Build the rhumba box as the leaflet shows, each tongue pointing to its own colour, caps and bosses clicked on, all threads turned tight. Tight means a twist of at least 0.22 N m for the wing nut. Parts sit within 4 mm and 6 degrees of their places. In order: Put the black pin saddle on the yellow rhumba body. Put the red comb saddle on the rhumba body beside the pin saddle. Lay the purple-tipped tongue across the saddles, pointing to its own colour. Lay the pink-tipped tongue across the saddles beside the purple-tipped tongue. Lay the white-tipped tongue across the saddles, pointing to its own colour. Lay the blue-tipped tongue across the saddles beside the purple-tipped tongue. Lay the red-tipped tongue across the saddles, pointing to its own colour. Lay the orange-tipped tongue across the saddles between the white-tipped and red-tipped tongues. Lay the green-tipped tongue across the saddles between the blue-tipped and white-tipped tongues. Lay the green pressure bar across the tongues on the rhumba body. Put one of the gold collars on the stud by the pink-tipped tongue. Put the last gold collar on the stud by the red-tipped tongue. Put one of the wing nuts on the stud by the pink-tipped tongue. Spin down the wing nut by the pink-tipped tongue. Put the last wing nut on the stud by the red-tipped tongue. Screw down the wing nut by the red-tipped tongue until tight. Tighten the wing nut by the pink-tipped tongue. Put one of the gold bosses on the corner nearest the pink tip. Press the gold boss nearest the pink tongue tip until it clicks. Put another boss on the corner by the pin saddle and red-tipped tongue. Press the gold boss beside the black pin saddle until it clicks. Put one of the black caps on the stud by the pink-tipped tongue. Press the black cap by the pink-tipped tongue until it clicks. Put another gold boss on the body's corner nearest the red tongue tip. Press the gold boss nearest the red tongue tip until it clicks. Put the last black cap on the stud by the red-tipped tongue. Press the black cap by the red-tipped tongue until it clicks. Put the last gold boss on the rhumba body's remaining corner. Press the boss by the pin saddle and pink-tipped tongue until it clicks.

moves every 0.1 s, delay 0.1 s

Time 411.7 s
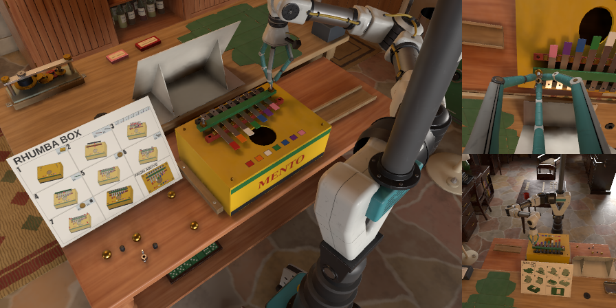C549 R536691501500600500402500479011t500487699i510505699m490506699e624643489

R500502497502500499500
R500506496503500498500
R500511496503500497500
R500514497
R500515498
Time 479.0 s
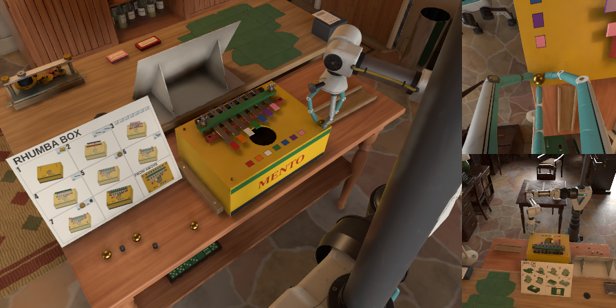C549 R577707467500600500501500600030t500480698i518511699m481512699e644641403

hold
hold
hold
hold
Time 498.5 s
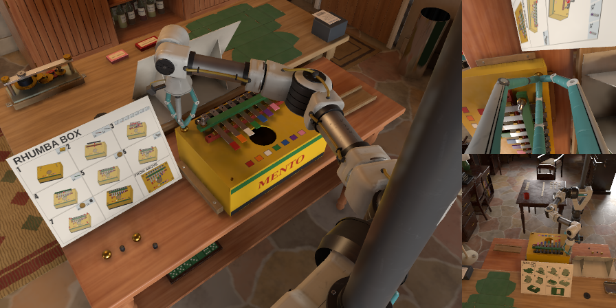C549 R464704460500600501500499600000t500496699i505504700m495503699e549645427

hold
R502501498
R501497498t500503499i494495497m504497498
R501488498t500493500i504501499m495502500e499491500
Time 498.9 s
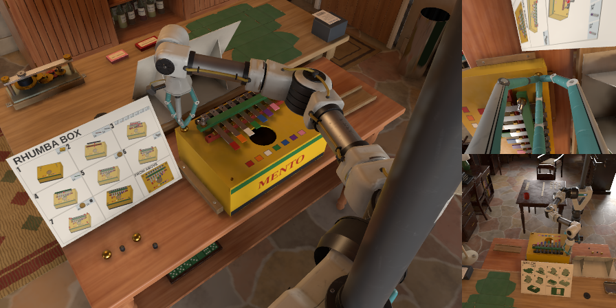C549 R464704460500600500500500600000t500496699i505504700m495503699e549645427

R501477496t500486500i511505499m489506500
R499464487t500487500i512506500
R496461475
R491477458i503502500
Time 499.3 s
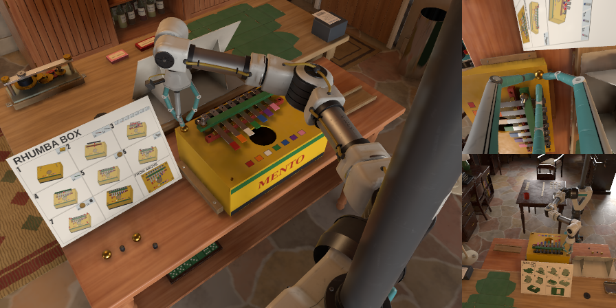C549 R464698459500600500500500600023t500482699i515509699m484509699e550642427

R488498444
R487518436
R487529434e499517500
R486533434
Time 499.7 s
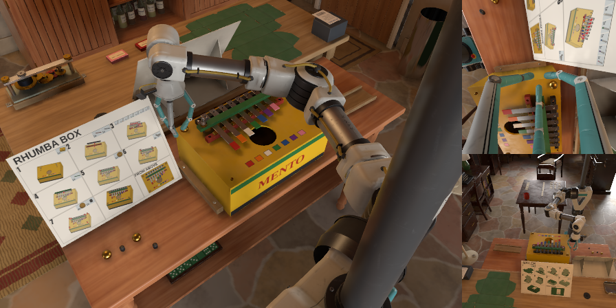C549 R460697442500600501500499600025t500481699i517510699m484509699e550641427

R487535433
R486535433
R487536433
R486536433
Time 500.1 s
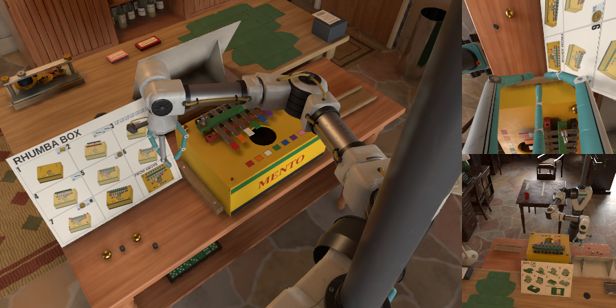C549 R456708422500600501500499600025t500481699i517510699m484509699e547647426

R487536433e482521491
R487536434e480521490
R487536434e478521488
R487536434
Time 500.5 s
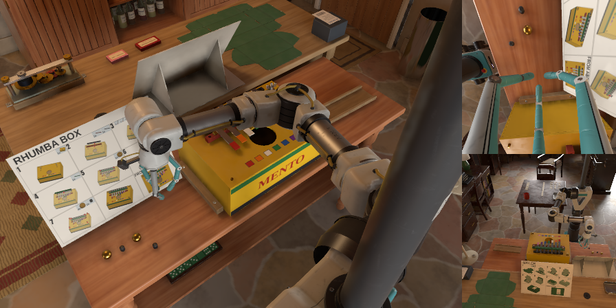C549 R452719402500600501500499600025t500481699i517510699m484509699e542653424

R487535436
R488532441
R490529450
R493525465
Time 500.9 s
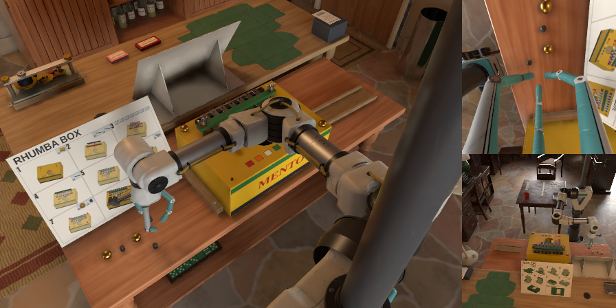C549 R448731383501600501500499600025t500481699i517510699m484509699e533661419

R496520479
R499513490
hold
hold
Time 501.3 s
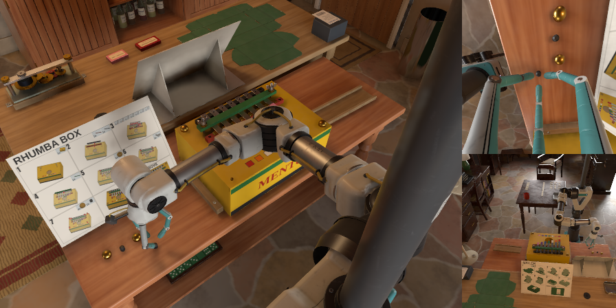C549 R447737376501600500500500600025t500481699i517510699m484509699e529665415

hold
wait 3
R500506499
R499513498500500501500
R499518498
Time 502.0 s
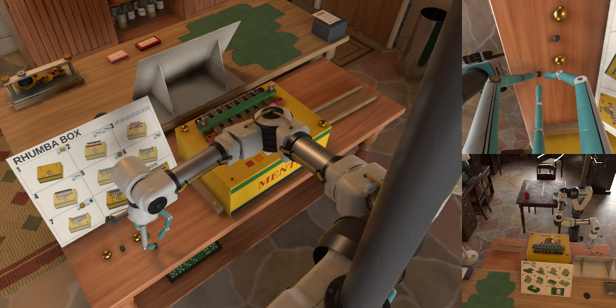C549 R447737376500600500500500600025t500481699i517510699m484509699e529666415

R499519498
R500516499
R500513499e501504499
R500508499
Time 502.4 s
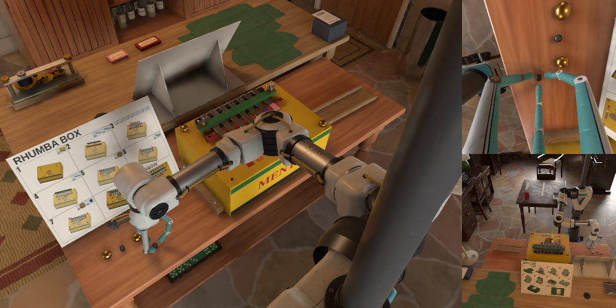C549 R447743376500600500500500600025t500481699i517510699m484509699e530669415

hold
hold
hold
hold
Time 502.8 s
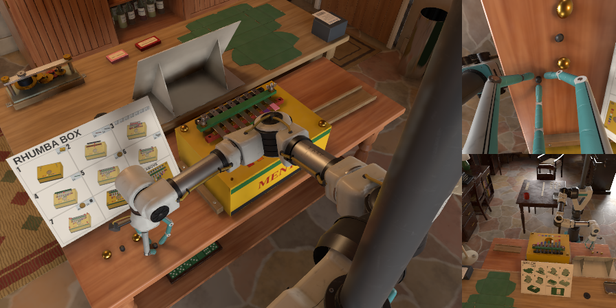C549 R447745376499600500500500600025t500481699i517510699m484509699e530669415

Rt500505500i496498500m504498500
hold
Rt500505500i496498500m504498500
Rt500501500i499500500m501500500
Rt500505498i494496498m506497498
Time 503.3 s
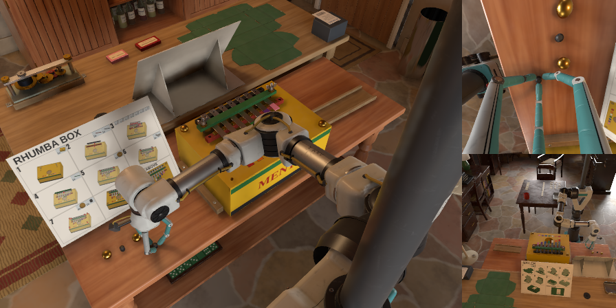C549 R447745376499600500500500600016t500486699i513508699m487507699e530669415

Rt500501500i499499500m501499500
Rt500502500i498499500m502498500
Rt500506499i493496498m507496498
Rt500507497i491495496m509495496
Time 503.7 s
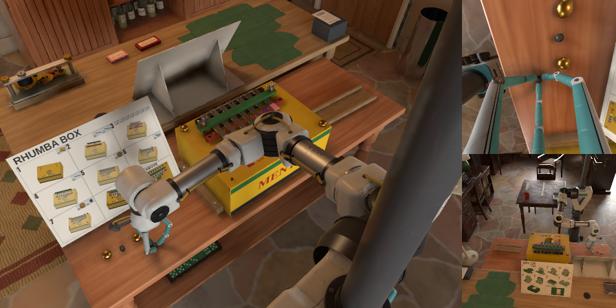C549 R447745376499600500500500600013t500488699i511507699m489507699e530669415

Rt500508497i490494496m510494496
hold
Rt500507498i491495497
hold
hold
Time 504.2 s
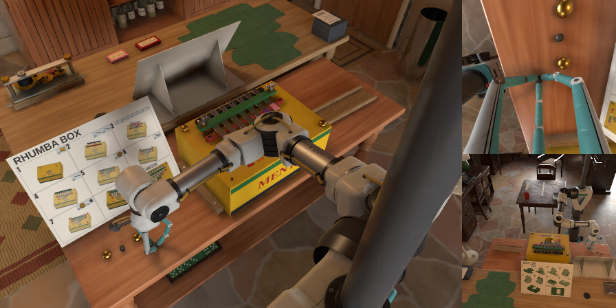C549 R447745376499600500500500600010t500489698i510506699m490506699e530670415

R500489498
R500476499
R501458501
R504445504
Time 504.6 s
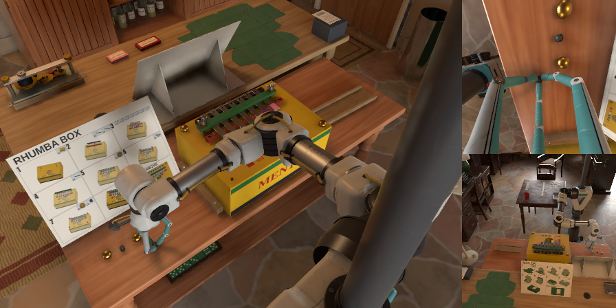C549 R447743376499600500500500600010t500489699i510506699m490506699e530669415

R509436511500499500500e508467513
R515434519500498499500e515464516
R523438530500497499500e525465519
R530446539500496499500
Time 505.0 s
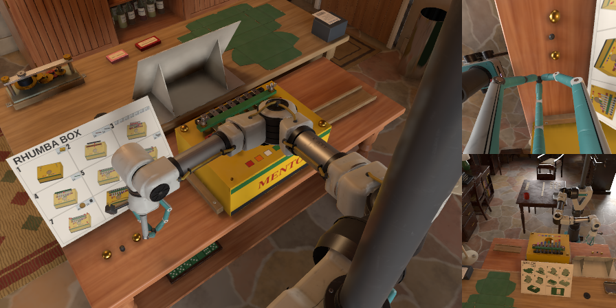C549 R449725379499600500499500600010t500489699i510506699m490506699e532660418

R536457547500496500500
R539467553500495500500
R542476556500495499500
R543481559500495499500
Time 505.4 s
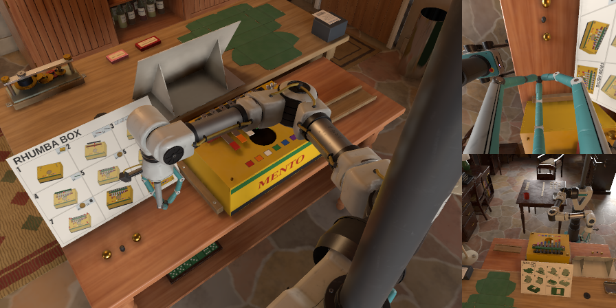C549 R459711392499600500495500600010t500489699i510506699m490506699e544652425

R544484559500495499500
R545486560500495499500e555491510
R545486560500495499500e552491507
R544486560501495499500e551491505
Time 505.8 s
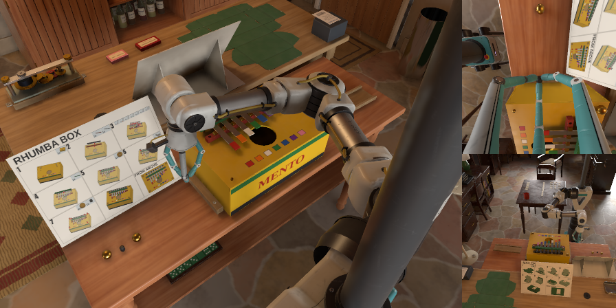C549 R472706411500600499489500599010t500489699i510506699m490506699e561649429

R544486559501494499500e548493503
R544486559501494500500e545494501
R544486560501495500500e542494499
R545486560500495500500e538494498
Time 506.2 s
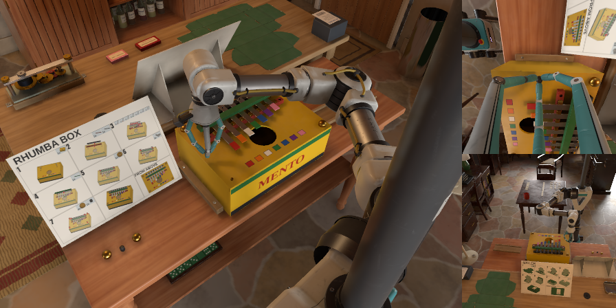C549 R486702431500600500483500599010t500489699i510506699m490506699e576646431

R545486560500495499500e534494497
R545486560501494499500
R544486559501494499500
R544485559501495500500
